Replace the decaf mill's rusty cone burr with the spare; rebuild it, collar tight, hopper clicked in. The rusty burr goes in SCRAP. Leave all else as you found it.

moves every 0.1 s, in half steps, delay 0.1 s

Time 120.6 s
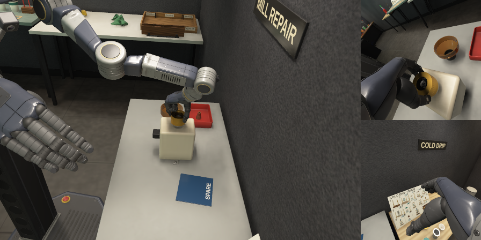C536 R464569332560578517559472424096t515488623i521606624m504606625r487607622l472604602e378599318 L511645458500600500575500434051t515487624i524420625m507422625r490457556l478458551e455584442

hold
L496506503500530500500
L496506503498562499500e445536457
L494508504500584500500
L496508504500598500500e408560457
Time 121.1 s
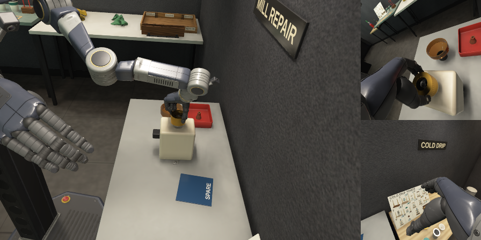C536 R465569332560578517559472424096t515488623i521606624m504606625r487607622l472604602e378599318 L511645459501600499553499415051t514487624i524420625m506422625r490457556l478458551e449588437

L496508504499604502500t504464491e400564468
L496508504501604503500e402566487
L497508505502606501500e407566503
L497508505500606500500
L497508505500606500500
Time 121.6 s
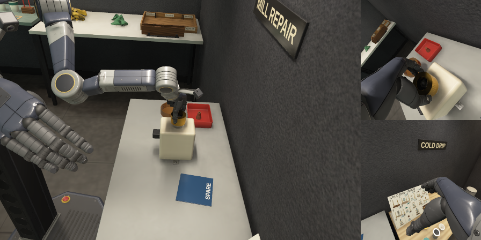C536 R464569332560578517559472424096t515488623i521606624m504606625r487607622l472604602e379599317 L511645459500600500461500408051t517487625i524420625m506422625r490457556l478458551e424604431

L497508505500604500500
L498508504500604500500t500464491i497520496m500516496
L500508504502606501500
L500508504502606501500
L498506504500606500500
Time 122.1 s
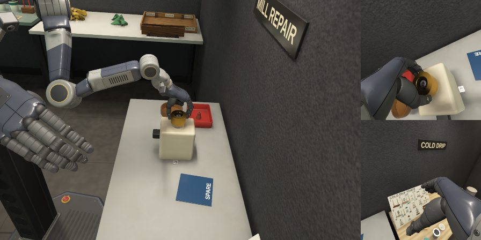C536 R464569332560578517559472424096t515488623i521606624m504606625r487607622l472604602e379599317 L511645459499600500402499480051t516487624i523420625m506422625r490457556l478458551e413617440

L498506504498604499500e547512541
L500508504500604500500
L498506504500606500500
L498506504498606499500e583478534
L499506502498606499500
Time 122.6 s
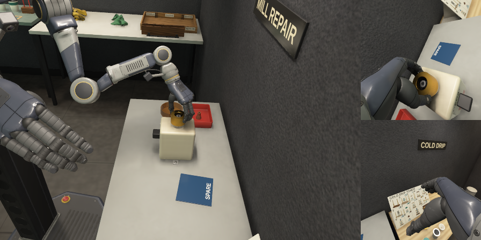C536 R464569332560578517559472424096t515488623i521606624m504606625r487607622l472604602e378599318 L512646459500600500436500576051t515487624i523420625m506421625r490457556l478458551e432618453

L499506502500606500500
L499506502500606500500
L498506504498600499500e570460539
L498506504498574499500
L498506504500548500500
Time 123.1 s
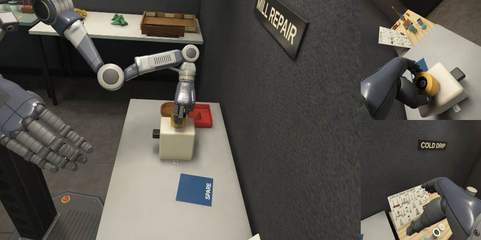C536 R464569332560578517559472424096t515488623i521606624m504606625r487607622l472604602e378599318 L512646458500600500514500599051t516487624i523420625m507421625r490457556l478458551e448610462

L498506504500536500500
L498506504500532500500
L498506504500532500500
L501506507500530500500t500465491i499520497e521468493
L499506506500538500500e529440463
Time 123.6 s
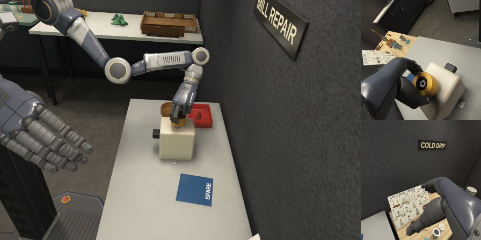C536 R464569332560578517559472424096t515488623i521606624m504606625r487607622l472604602e378599317 L512646458500600500545500590051t515487624i523420625m507421625r490457556l478458551e454605466

L499506502500554500500e536426464
L497506501500566500500e537434485
L497506501500572500500e528448503
L497506501500572500500t504466491m499518495
L497506501500558500500
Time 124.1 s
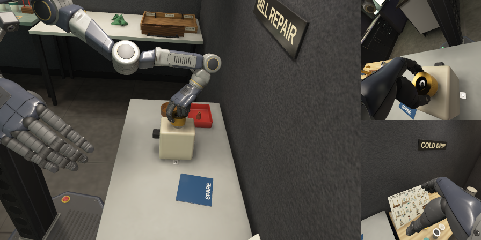C536 R465568332560578517559472424096t515488623i521606624m504606625r487607622l472604602e378599318 L512646458500600500588500548051t513486624i525420625m507421625r490457556l478458551e463588461

L497506501501530498500
hold
L498506504500502500500
hold
hold
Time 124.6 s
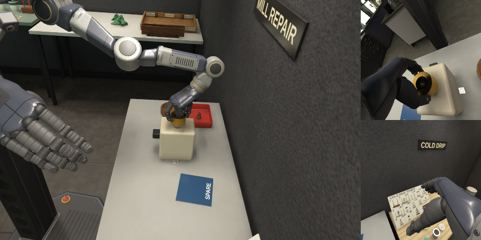C536 R464569332560578517559472424096t515488623i521606624m504606625r487607622l472604602e378599318 L511646458500600500593500536051t515486624i524420625m506421625r490457556l478458551e464586462

L499502502t501480497i498511499m500510498e502488492
L497500501t500498500i500501500m500501500e503482486
L497498501t500501500i500499500m500499500
Lt500502500i500498500m500498500
Lt500503500i500497500m500497500
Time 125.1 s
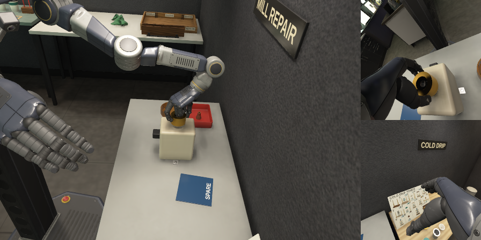C536 R465569332560578517559472424096t515488623i521606624m504606625r487607622l472604602e378599317 L511646458500600500593500536055t515489624i525418626m506419625r490457556l478458551e464584460

L496500503500496500500t500507500i500494500m500493500r500501502l500501501
L496500504500472500500t500509500i500491500m500491500r500503503l500502503
L497498505498442499500t500505500i499495500m500494500r500503504l501502506
L497498505498418499500i499499500r500501506l500501504
L496500504500404500500r500500505l500500502e475514461
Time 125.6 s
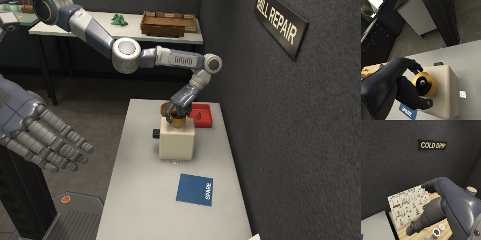C536 R465569332560578517559472424096t515488623i521606624m504606625r487607622l472604602e378599318 L512646458500600500573500569072t515497624i524409626m506410625r490460561l478460556e462587456

L496500504500398500500r500500504l500500502
L496500503500398500500t500499500
L498498504500398500500r500500502e461500443
L498498504500398500500l500500501
L498498504500398500500e450488435
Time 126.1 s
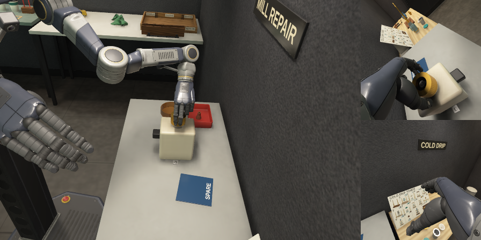C536 R465569332560578517559472424096t515488623i521606624m504606625r487607622l472604602e378599318 L511646459500600500494500600071t515496624i524410626m506410625r490460566l478460558e454589444

L496500503500398500500
L496500503500398500500l501501501e435480432
L498498504502398501500
L499498502502398501500e425466439
L499498502500398500500
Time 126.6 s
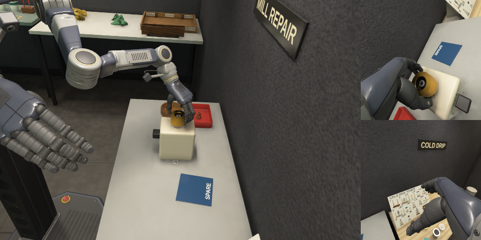C536 R465569332560578517559472424096t515488623i521606624m504606625r487607622l472604602e378599317 L511646459500600500414500551071t515496624i524410626m506410625r490460566l479461559e438585426

L499498502500406500500e440448455
L499500502502414501500e467428468
L501498503502426501500e488416479
L503496499503440499500
L503496499503450499500
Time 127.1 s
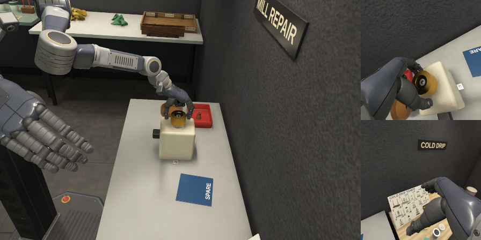C536 R465569332560578517559472424096t515488623i521606624m504606625r487607622l472604602e378599317 L510646459499600499404499473071t515496624i524410626m506410625r490460566l479461559e425568415

L503496499501452498500
L502498501498448499500
L500498504500442500500e474578503
L498498504500436500500e478602514
L498500504500430500500
